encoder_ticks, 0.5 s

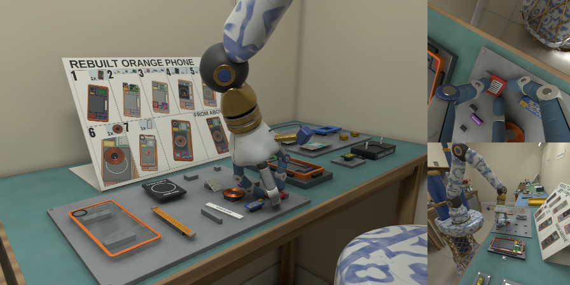R joints -20 25 13 122 -38 52 -39, 404 86 19, 6 -43 -90, -14 89 -44, 28, tips 0 -22 147, 19 11 146, -19 11 146. Torso joints 432. Camera -64 429 265, 87 -42 -26, -43 -90 0
1824,2333,2191,3435,1616,2635,1608,28,0,-22,147,19,11,146,-19,11,146,432

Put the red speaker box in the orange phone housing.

1824,2335,2191,3435,1615,2634,1609,17,0,-16,146,14,8,146,-14,8,146,432
